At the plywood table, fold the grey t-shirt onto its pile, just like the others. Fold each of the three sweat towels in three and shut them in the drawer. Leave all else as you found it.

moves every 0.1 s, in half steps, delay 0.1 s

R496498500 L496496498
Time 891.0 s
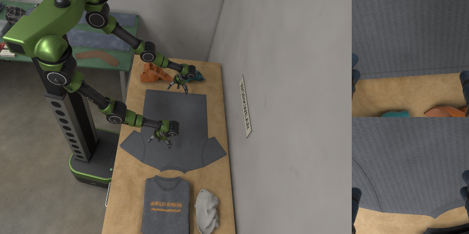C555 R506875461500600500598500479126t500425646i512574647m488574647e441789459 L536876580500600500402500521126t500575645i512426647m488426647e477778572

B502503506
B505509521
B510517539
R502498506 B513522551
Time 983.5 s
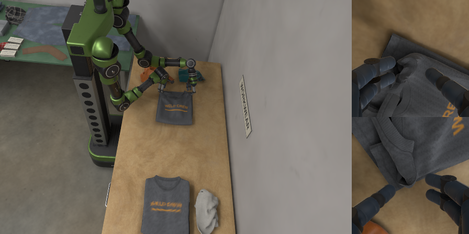C555 R508878583500600494461495408038t500472646i512527647m488527647e436844518 L563882586500600492536492407039t500528645i512473647m488473647e471834616

R490458456506502499500 L499456510508498501500
R488462444506502499500 L497456510508498501500
R487466436504502501500 L496458512
R484472425504502501500 L496458512506496499500
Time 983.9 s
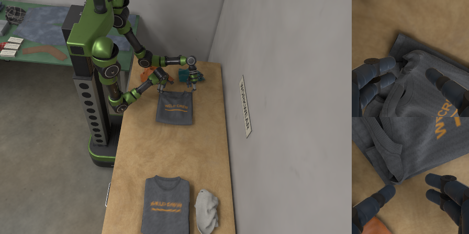C555 R507871576500600499460499409038t500472646i512527647m488527647e433844515 L563875587500600496536496407039t500528645i512473647m488473647e471834615

R483478421502504500500 L496460514506496499500
R486484427 L496464512506496499500
R488490444 L495474509
R493494465 L495484505
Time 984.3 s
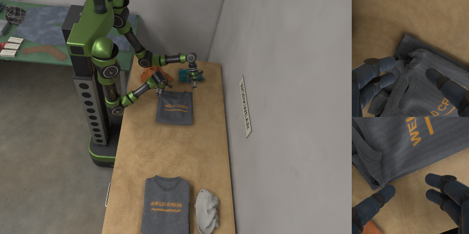C555 R505868564500600500458500409038t500472646i512527647m488527647e427845511 L562869589501600499538499408039t500528645i512473647m488473647e472834615

hold
hold
hold
hold
R498496500 L498494500
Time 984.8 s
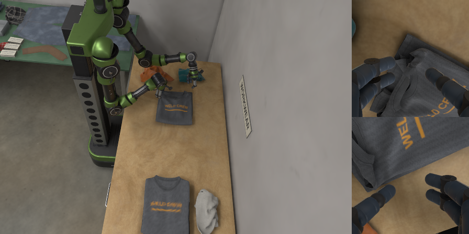C555 R504867561500600500458500409038t500472646i512527647m488527647e425845510 L562867590500600500539500408039t500528645i512473647m488473647e472833615

R498486500e502486500 L498484500e504484499
R498468500e500470500 L498468500e504468499
R498450500e502454500 L498450500e504452499
R498436500e506446503 L498436500e506444499
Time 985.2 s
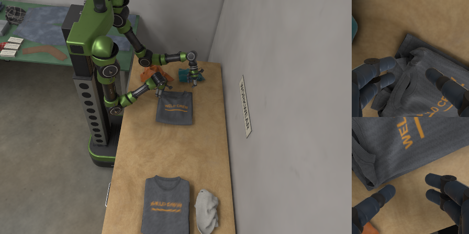C555 R504864561500600500458500409038t500472646i512527647m488527647e425843510 L562864590500600500538500408039t500528645i512473647m488473647e472832615

R498434500e506444503 L498432500e506442499
R498436500e504444503 L498436500e504442499
R498440500e502444500 L498440500e504442499
R498444500e502444500 L498444500e502442500
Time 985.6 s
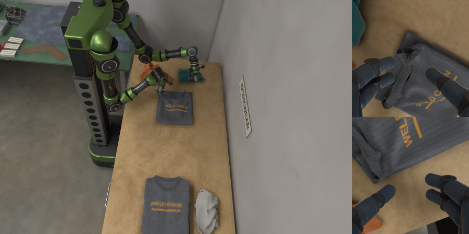C555 R504854561500600500458500409038t500472646i512527647m488527647e426834510 L562854590500600500538500408039t500528645i512473647m488473647e472823615

R498444500e500444500 L498444500e502442500
R498444500e500444500 L498442500e502442500
R498444500e500444500 L498442500e502442500
R498446500e500444500 L498446500e502442500
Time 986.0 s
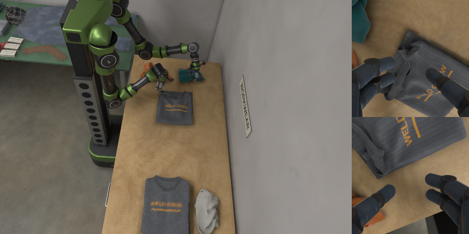C555 R504845561500600500458500409038t500472646i512527647m488527647e426825510 L562845590500600500538500408039t500528645i512473647m488473647e472814615

R498458500e496446497 L498458500e500446500
R498474500e496462497 L498474500e500462500
hold
hold
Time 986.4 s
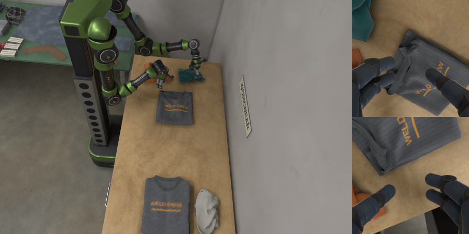C555 R504839561500600500458500409038t500472646i512527647m488527647e425817510 L562839590500600500539500408039t500528645i512473647m488473647e472805615

hold
hold
B500499493
B499497481
R496498499 B498494465
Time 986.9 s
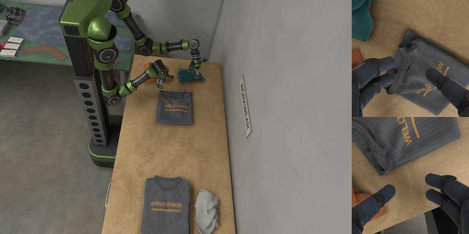C555 R504839560500600500457500410038t500472646i512527647m488527647e425816510 L563839589500600500538500407039t500528645i512473647m488473647e472805615

B498491452
B497489440
B496487432
B496487426
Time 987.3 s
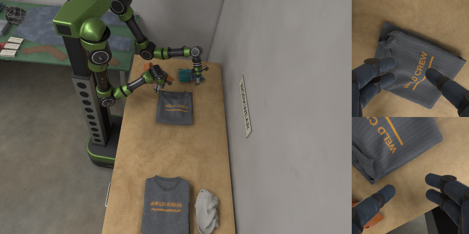C555 R502839545500600500446500416038t500472646i512527647m488527647e416816504 L563839566500600500526499403039t500528645i512473647m488473647e477805603

B496487425
B496487426
B497487431
B497489440
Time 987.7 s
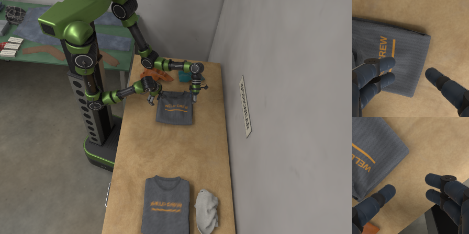C555 R493839519500600500429500429038t500472646i512527647m488527647e401816498 L557839526500600500505500400039t500528645i512473647m488473647e481805582

B498492451
B498494464
B499496479
hold
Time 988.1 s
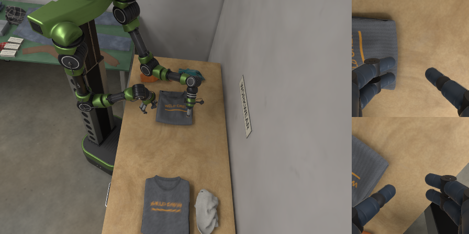C555 R484839503500600500420500440038t500472646i512527647m488527647e390816496 L549839500500600500490500401039t500528645i512473647m488473647e482805566

hold
hold
hold
hold
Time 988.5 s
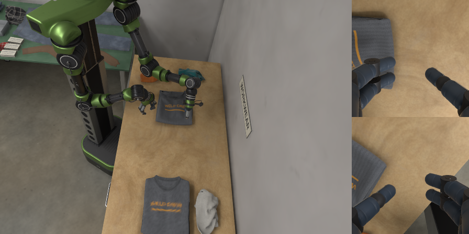C555 R483839502500600500419500442038t500472646i512527647m488527647e389816496 L548839499500600500488500401039t500528645i512473647m488473647e482805565

hold
R501504504500496500500t500497500i500503500m500503500 L500504504500498500500t500503500i500497500m500496500
R511512511502492499500t500494500i500506500m500506500 L504510511502496499500t500506500i500494500m500494500
R523524521502482499500m500505500 L513524523502494499500i500495500
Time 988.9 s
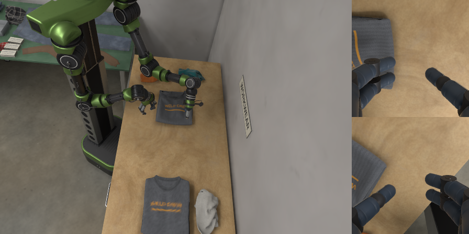C555 R483839502500600500419500441039t500472646i512528647m488528647e389816496 L548839499500600500489500401039t500529645i512472647m488472647e482805565

R535536529504474499500 L520536531504490500500
R542546537506468500500 L526548539506488500500
R548552541506464500500 L529554542506486500500
R546556542507462497500 L529556542506488498500
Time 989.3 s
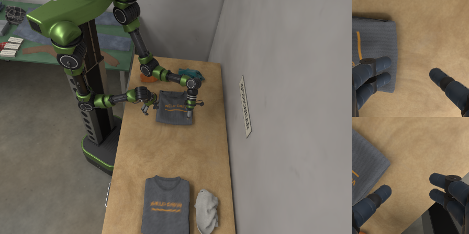C555 R488844506500600501427501432049t500466646i512533647m488532647e393816496 L551844503500600502493502400049t500534645i512467647m488467647e482805567

R546558540507464497500 L527558541506488498500
R542558537507466497500 L524558540506488498500
R539558534507468497500 L523558536508490499500
R536558531507472495500 L519558531508490499500
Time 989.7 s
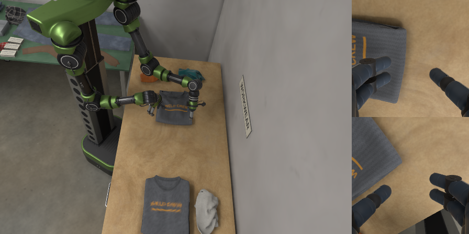C555 R496853513500600505442504419050t500466646i512533647m488533647e401815496 L556853510500600505500505400050t500534645i512467647m488467647e482806569

R530558527507474497500 L517556528506492500500
R526558522507478497500 L513556523506494498500
R522556519507478497500 L510556520506494498500
R517556517507482495500 L508556516506496498500
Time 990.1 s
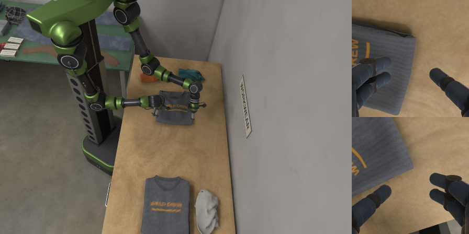C555 R501863517500600509455508411050t500466646i512533647m488533647e407814496 L559863515500600509505509401050t500534645i512467647m488467647e483805570

R515556516505482496500 L506556515506496500500
R513556512506484498500 L505556513506498500500
R513558512506486498500 L504556511506498498500
R512556508506488498500 L504556509506498498500
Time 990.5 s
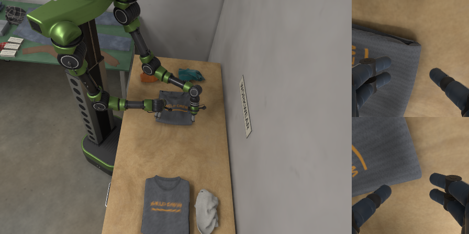C555 R504872520500599512465511407050t500466646i512533647m488533647e412813496 L560872517500599512507512401050t500534645i512467647m488467647e484805570

R510556509506490498500 L503556507506498498500
R505552507506490498500 L500552506506500498500
R504548505506492498500 L500548504
R501538502 L499536503504500499500
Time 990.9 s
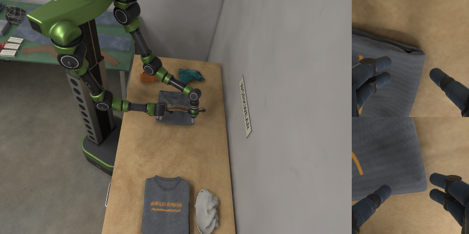C555 R507882522500599515471515405050t500466646i512533647m488533647e417812496 L561882519500599516508516402050t500534645i512467647m488467647e486803568

R500526500504498499500 L498524501
L498512501
hold
hold
